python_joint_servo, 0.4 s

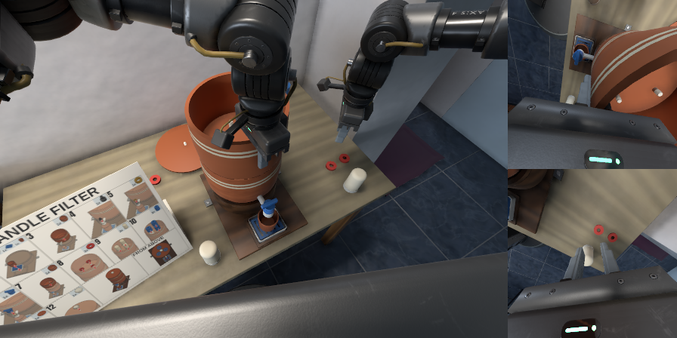R joints 97 38 -113 96 -72 4 -99, 541 -311 191, 0 0 -100, 91 -41 0, 30. L joints 109 -8 -100 101 -73 17 -47, 410 -62 296, -2 -1 -100, 92 39 -3, 8. Torso joints 735. Base. Head -7 57. Camera 122 -10 717, 53 -7 -84, -13 -99 0
right.servo_j([1.700, 0.667, -1.964, 1.667, -1.251, 0.070, -1.723])
right.gripper.move(0.030)
left.servo_j([1.898, -0.146, -1.751, 1.755, -1.267, 0.292, -0.823])
left.gripper.move(0.008)
torso.move(0.735)
base.move(0.000, 0.000, 0.000)
head.move(-0.131, 1.000)

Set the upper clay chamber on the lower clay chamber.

right.servo_j([1.701, 0.669, -1.963, 1.672, -1.251, 0.068, -1.721])
left.servo_j([1.915, -0.173, -1.760, 1.757, -1.283, 0.274, -0.801])
left.gripper.move(0.000)
